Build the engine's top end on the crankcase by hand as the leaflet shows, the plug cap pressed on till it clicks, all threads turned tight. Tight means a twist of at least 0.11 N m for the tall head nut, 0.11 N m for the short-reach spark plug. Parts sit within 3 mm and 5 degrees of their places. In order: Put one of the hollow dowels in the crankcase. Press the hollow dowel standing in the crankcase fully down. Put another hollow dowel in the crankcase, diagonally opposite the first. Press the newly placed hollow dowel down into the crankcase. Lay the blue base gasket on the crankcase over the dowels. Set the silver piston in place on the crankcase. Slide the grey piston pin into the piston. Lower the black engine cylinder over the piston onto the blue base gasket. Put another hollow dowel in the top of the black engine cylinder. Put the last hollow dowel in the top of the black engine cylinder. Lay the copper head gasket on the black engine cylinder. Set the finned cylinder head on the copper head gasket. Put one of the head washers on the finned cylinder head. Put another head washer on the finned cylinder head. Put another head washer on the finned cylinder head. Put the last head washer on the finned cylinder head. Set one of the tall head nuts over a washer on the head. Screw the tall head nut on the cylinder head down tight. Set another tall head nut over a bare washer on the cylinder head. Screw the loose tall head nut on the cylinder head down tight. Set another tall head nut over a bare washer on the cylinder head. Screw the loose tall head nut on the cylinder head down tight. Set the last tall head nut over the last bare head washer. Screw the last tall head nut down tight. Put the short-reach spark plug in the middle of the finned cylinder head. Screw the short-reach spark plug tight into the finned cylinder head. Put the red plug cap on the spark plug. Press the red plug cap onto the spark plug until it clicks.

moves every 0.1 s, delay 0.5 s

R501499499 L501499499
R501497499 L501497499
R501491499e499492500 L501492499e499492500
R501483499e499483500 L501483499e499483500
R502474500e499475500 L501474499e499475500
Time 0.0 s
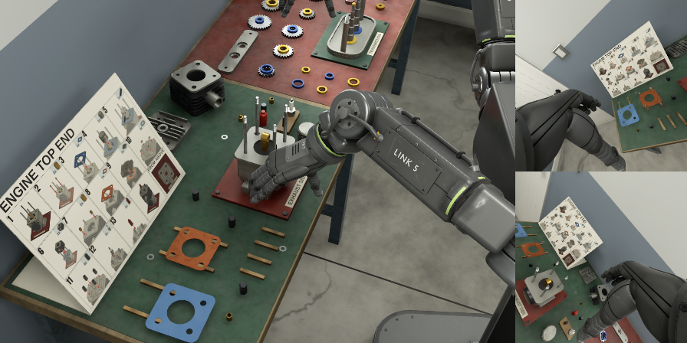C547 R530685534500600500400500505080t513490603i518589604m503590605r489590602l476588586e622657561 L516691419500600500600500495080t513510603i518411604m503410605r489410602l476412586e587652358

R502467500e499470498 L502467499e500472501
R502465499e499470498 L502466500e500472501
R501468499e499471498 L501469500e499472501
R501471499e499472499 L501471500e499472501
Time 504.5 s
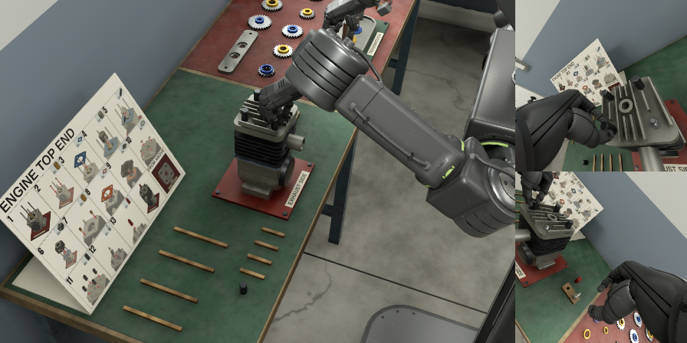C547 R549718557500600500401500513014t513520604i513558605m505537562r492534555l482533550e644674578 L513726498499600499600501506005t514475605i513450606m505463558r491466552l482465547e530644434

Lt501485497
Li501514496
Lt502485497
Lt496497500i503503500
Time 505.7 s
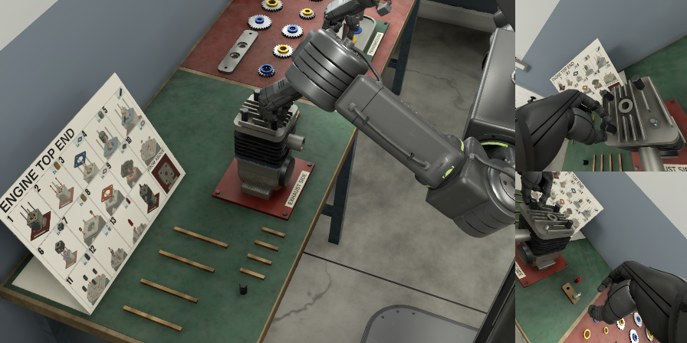C547 R549718557500600499401500513014t513520604i513558605m505537562r492534555l482533550e644674578 L513726498499600499600501506001t502472605i524453606m505463558r491466552l482465547e530644434

Lt502487498i501512497
Lt501485497i502514496
Lt498486497i502514496
hold
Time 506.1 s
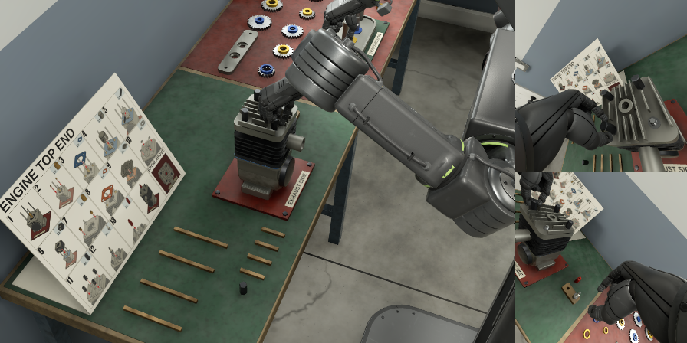C547 R549718557500600500401500513014t513520604i513558605m505537562r492534555l482533550e644674578 L513726498499600499600501506009t512477605i515447606m505463558r491466552l482465547e530644434

Lt498486496i503514495
hold
Lt501486496i503514495
Lt501485496
hold
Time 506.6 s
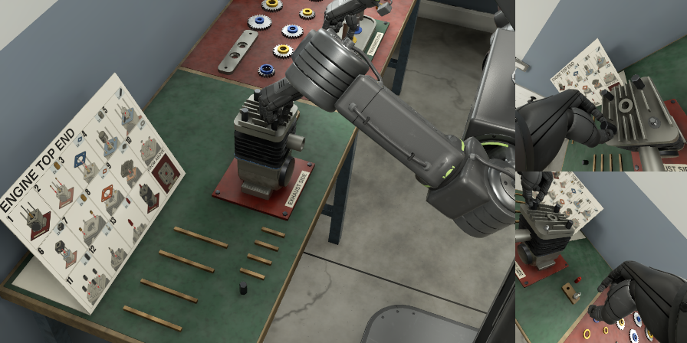C547 R549718557500600500401500513014t513520604i513558605m505537562r492534555l482533550e644674578 L513726498499600499600501506005t513474605i513451606m505463558r491466552l482465547e530644434

Lt502485497i499513495
hold
Lt496498500i504502500
Lt493500499i506500499
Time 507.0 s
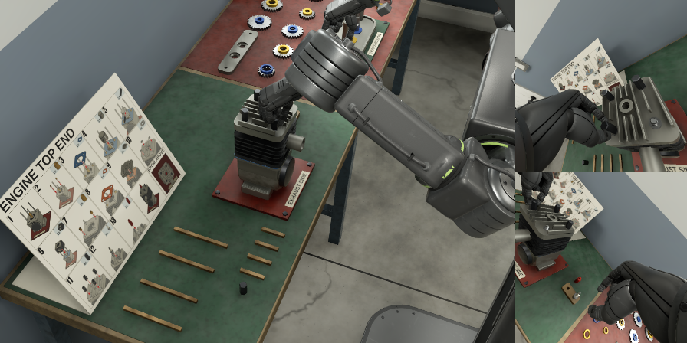C547 R549718557500600500401500513014t513520604i513558605m505537562r492534555l482533550e644674578 L513726498499600499600501506003t509473605i517452606m505463558r491466552l482465547e530644434

Lt494501499i504499499
Lt500503500i500496500
Lt506505500i494494500
Lt511505500i490495500
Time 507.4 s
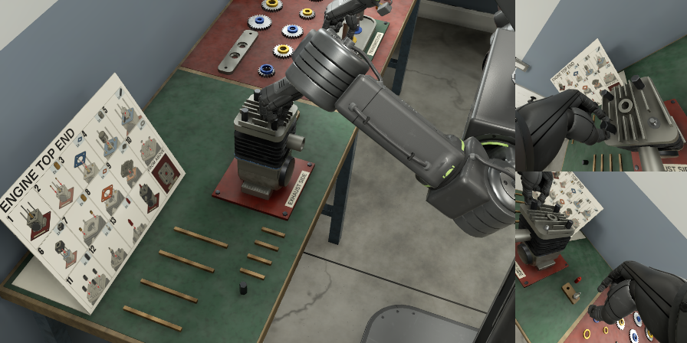C547 R549718557500600499401500513014t513520604i513558605m505537562r492534555l482533550e644674578 L513726498499600499600501506001t508472605i519453606m505463558r491466552l482465547e530644434

Lt510503500i491498500
Lt506497499i495503499
Lt502490498i499510498
Lt501485497i502514497
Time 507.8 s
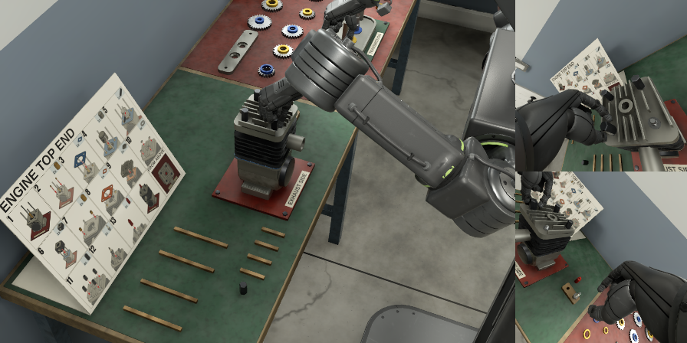C547 R549718557500600499401500513014t513520604i513558605m505537562r492534555l482533550e644674578 L513726498499600499600501506003t502473605i524452605m505463558r491466552l482465547e530644434

Lt498486497i502514497
Li502513496
Lt498486496i502514495
Li503514495
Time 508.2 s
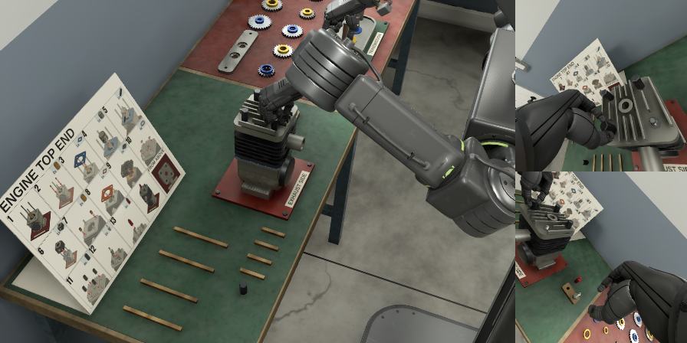C547 R549718557500600500401500513014t513520604i513558605m505537562r492534555l482533550e644674578 L513726498499600499600501506008t514476605i513448605m505463558r491466552l482465547e530644434

Lt501486496
Lt501485496i503513495
Lt502485497i503514495
hold
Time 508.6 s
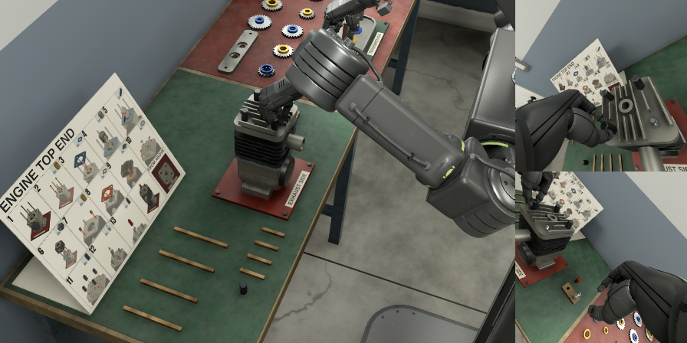C547 R549718557500600500401500513014t513520604i513558605m505537562r492534555l482533550e644674578 L513726498499600499600501506005t512474605i513451606m505463558r491466552l482465547e530644434

Li500514495
Lt497498500i502502500
Lt495500500i503499500
Lt494501499i503498499
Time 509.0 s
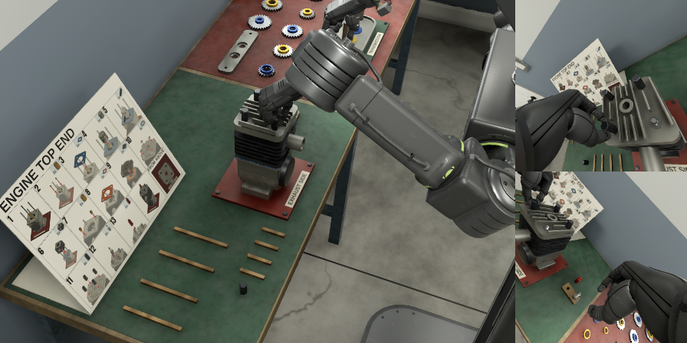C547 R549718557500600500401500513014t513520604i513558605m505537562r492534555l482533550e644674578 L513726498499600499600501506003t509472605i515451606m505463558r491466552l482465547e530644434

Lt498502499i501497499
Lt504505500i496495500
Lt509506500i491494500
Lt511505500i490496500
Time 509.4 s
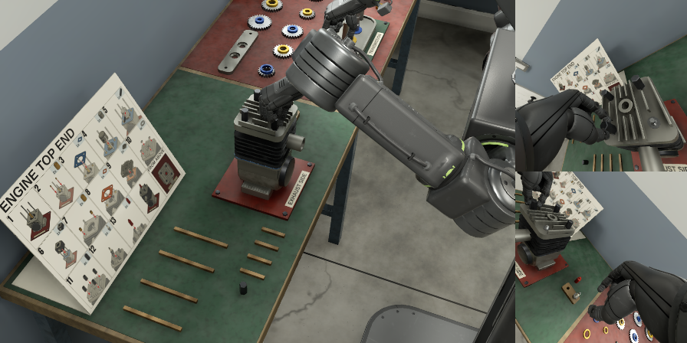C547 R549718557500600499401500513014t513520604i513558605m505537562r492534555l482533550e644674578 L513726498499600499600501506000t507471605i522454606m505463558r491466552l482465547e530644434

Lt508500500i494501500
Lt504493499i498508499
Lt501486497i501514497
Lt501485496i502514496
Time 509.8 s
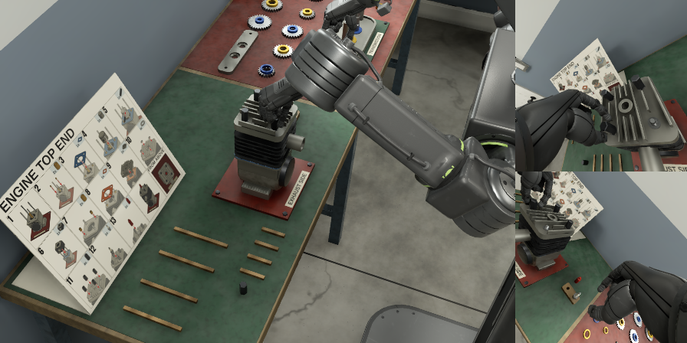C547 R549718557500600499401500513014t513520604i513558605m505537562r492534555l482533550e644674578 L513726498499600499600501506004t503473605i523451605m505463558r491466552l482465547e530644434

Lt498486497
Li503513495
Lt498486496
Lt498485496i503514495
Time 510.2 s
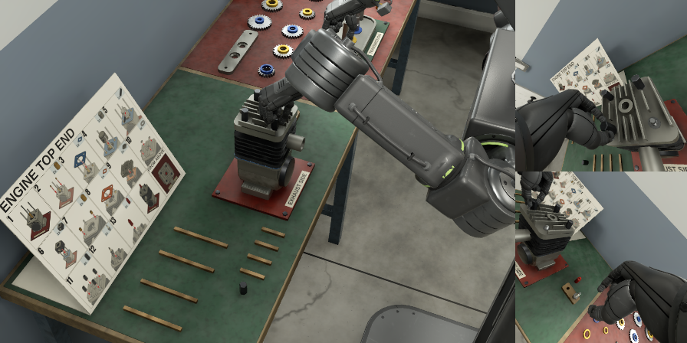C547 R549718557500600500401500513014t513520604i513558605m505537562r492534555l482533550e644674578 L513726498499600499600501506007t514476605i513449605m505463558r491466552l482465547e530644434

Lt498484496
Li501514495
Lt499484496i499513495
hold
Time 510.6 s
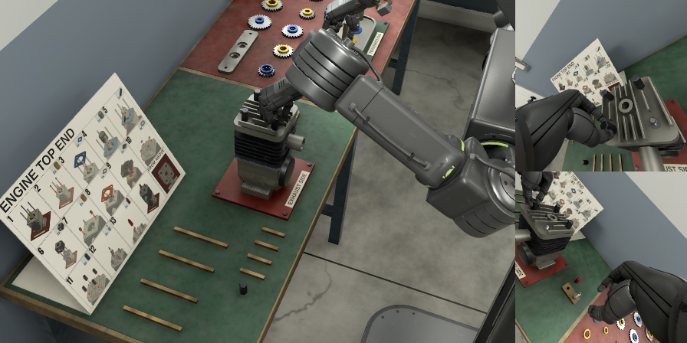C547 R549718557500600500401500513014t513520604i513558605m505537562r492534555l482533550e644674578 L513726498499600499600501506005t513474605i514451606m505463558r491466552l482465547e530644434

Li499513495
Lt498490498i501508498
Lt493496499i504502499
Lt490499499i504498500
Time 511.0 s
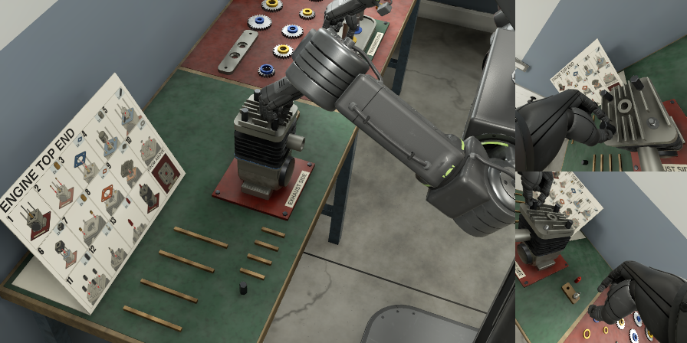C547 R550718558500600499401500513014t513520604i513558605m505537562r492534555l482533550e644673578 L513726499499600499600501506003t512473605i519453606m505463558r491466552l482465547e530644434

Lt494500499i502497500
Lt501504499i498495500
Lt507505500i493494500
Lt509505500i490495500
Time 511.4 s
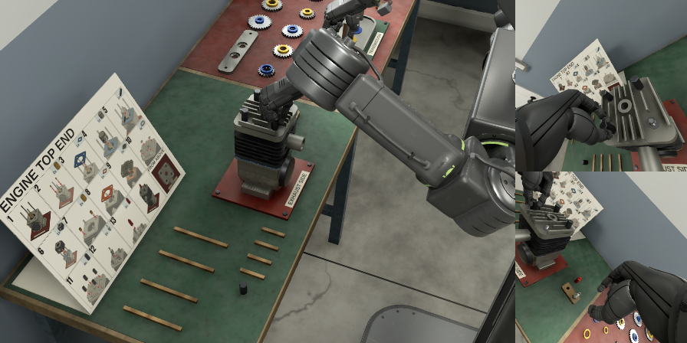C547 R550718557500600499401500513014t513520604i513558605m505537562r492534555l482533550e644673578 L513726499499600499600501506002t511473606i521454606m505463558r491466552l482465547e530644434

Lt499499500i501500500
Lt501499500i499499500m500500503r500500501l500500501
Lt503500500i496498500m500500504r500500502l500502503
Lm500501504
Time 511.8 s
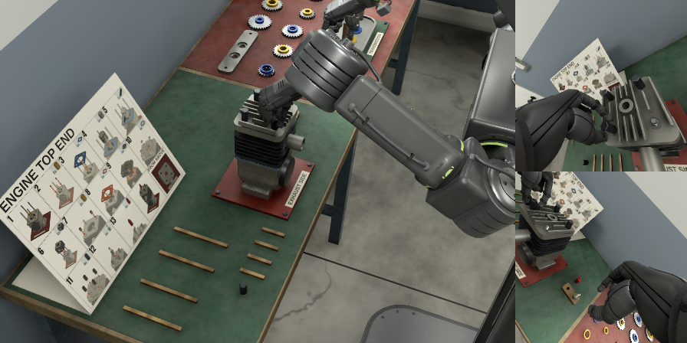C547 R549718557500600500401500513014t513520604i513558605m505537562r492534555l482533550e644674578 L513726498499600499600501506003t503473605i524451606m505463558r491466552l482465547e530644434

L501500499500506500500r500500502
L501500499500517500500
L501500498500527500500
L501499498500533499500e486505471
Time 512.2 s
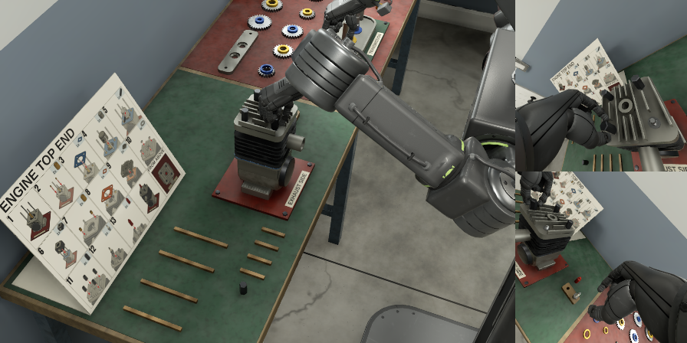C547 R549718557500600500401500513014t513520604i513558605m505537562r492534555l482533550e644674578 L513726498499600499600501506007t508475605i519448606m505463559r491466553l482465547e530644434

L501499498500536499500e480515465
L501499498500536499500e478522463
L500500498500530500500
L500499498500519500500
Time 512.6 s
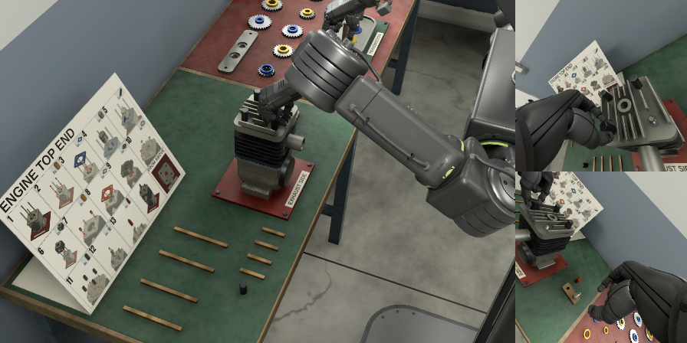C547 R549718557500600499401500513014t513520604i513558605m505537562r492534555l482533550e644674578 L513726498499600499600501500009t512477605i513445606m505464562r492466555l482467550e529644433

hold
L501499499
hold
hold
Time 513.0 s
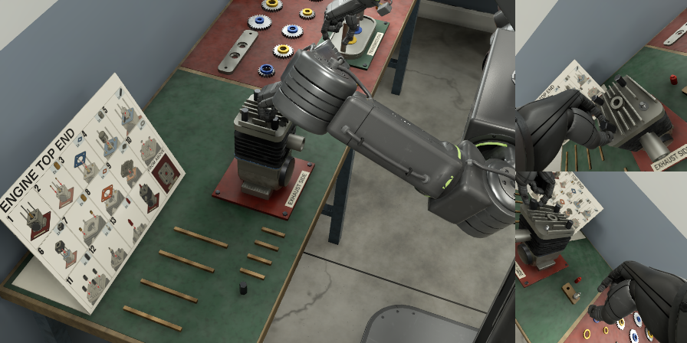C547 R549718557500600499401500513014t513520604i513558605m505537562r492534555l482533550e644674578 L513726498499600498593500462009t513477605i513445606m505464563r492466555l482467550e524647423

hold
hold
L500500498
hold
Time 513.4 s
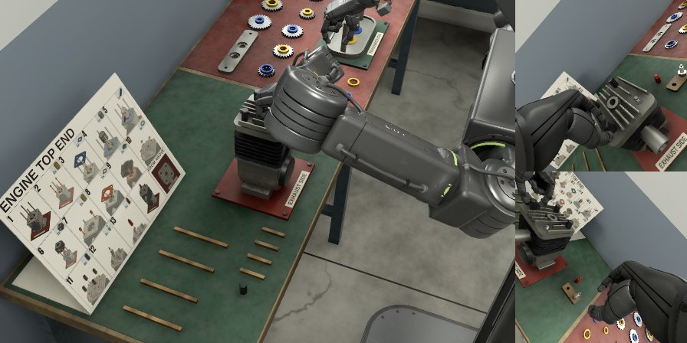C547 R549718557500600499401500513014t513520604i513558605m505537562r492534555l482533550e644674578 L513726498499600498585500447009t513477605i513445606m505464563r492466555l482467550e522650418

hold
L501500499501500500500t500503500i499497500
L501501499502501499500
hold
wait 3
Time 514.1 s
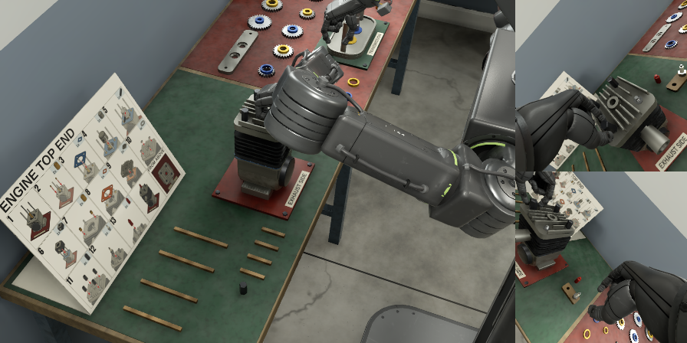C547 R549718557500600499401500513014t513520604i513558605m505537562r492534555l482533550e644674578 L513726498499600499585500447010t512477605i513445606m505464563r492466555l482467550e522650418

hold
Lt500493500i500507500
L501499499
L502500499t500493500i501507500
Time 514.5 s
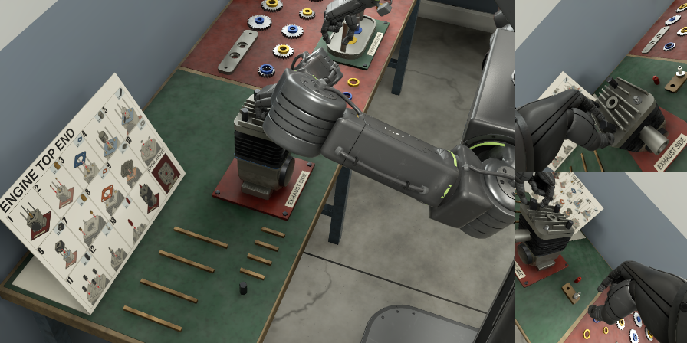C547 R549718557500600500401500513014t513520604i513558605m505537562r492534555l482533550e644674578 L513726498500600500585500447014t512480605i512442606m506464563r492466555l482467550e521650417

Lt500493499i501508499
Lt500499499i501507499
Lt501491497i502510497m500500499
Lt502481493i503519492m500500497r500500498l500500498
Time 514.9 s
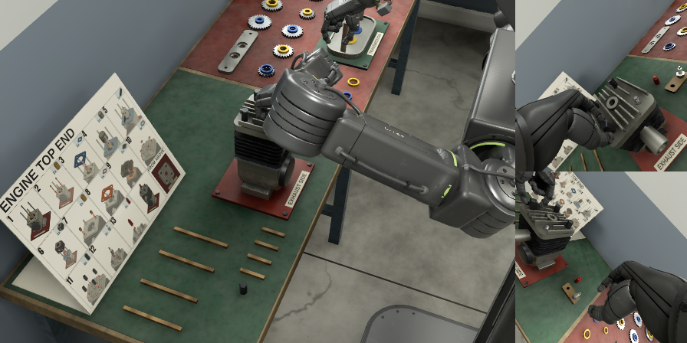C547 R549718557500600500401500513014t513520604i513558605m505537562r492534555l482533550e644674578 L513726498500600500585500447012t512478605i512443606m506464563r492466555l482467550e521650417

L501499498t504473489i505525487l501500498
Lm500500497r500500498
Lm500500497r500500498l501500498
Lt503475489r500500498
Lm500500497r500500498l500500498
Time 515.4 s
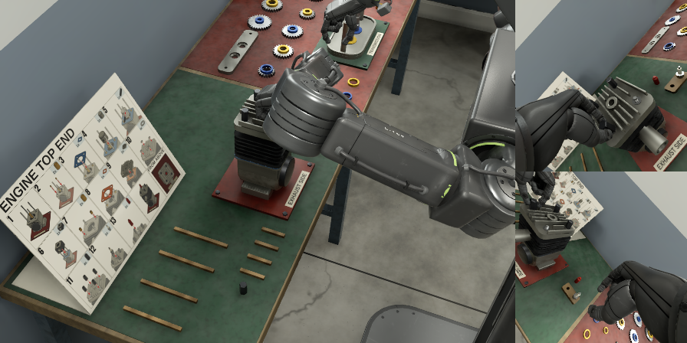C547 R549718557500600500401500513014t513520604i513558605m505537562r492534555l482533550e644674578 L513726498500600500585500447003t512473605i513451606m505464562r492466555l482467550e521650417

hold
Lm500500497r500500498l500500498
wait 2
Lm500499498r500499498l500499499
hold
L501498499
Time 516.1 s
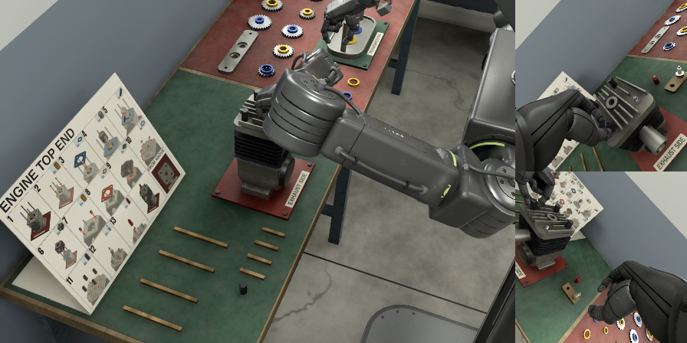C547 R549718557500600500401500513014t513520604i513558605m505537562r492534555l482533550e644674578 L513726498500600500585500447001t513471605i513451606m506463556r492466551l482467546e521650417

hold
Lr500499499l500499499
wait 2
L501498499500507500500
L501498499500515500500
L501498499500521500500
L501498499501524500500
L501498499501525500500
L501498499501525500500e498502486
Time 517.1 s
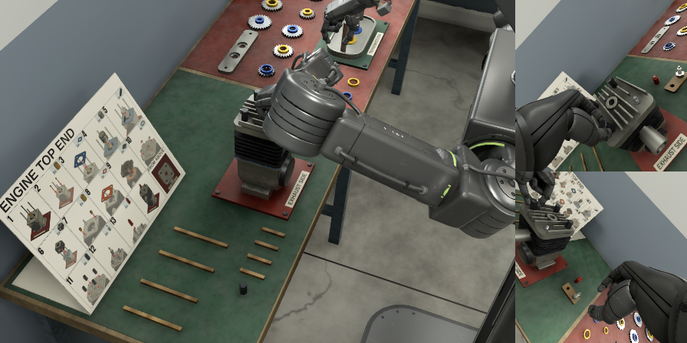C547 R549718557500600500401500513014t513520604i513558605m505537562r492534555l482533550e644674578 L513726498500600500585500447002t513471605i513451606m506462553r492464548l482465543e521650417

L502498500500525500500
L502499500500525500500
L502499500500525500500
L502499499500524500500
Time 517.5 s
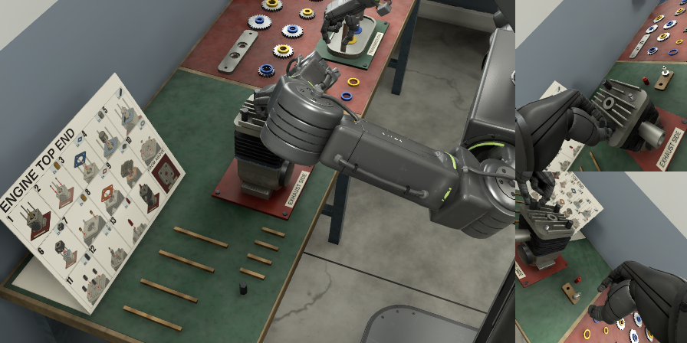C547 R549718557500600500401500513014t513520604i513558605m505537562r492534555l482533550e644674578 L513726498500600500573500431002t514471605i513451606m506462553r492464548l482465543e520652413

L502499500501524500500t499476489i505525487
L502499500501524500500
L503498500501525500500
L503498500500525500500
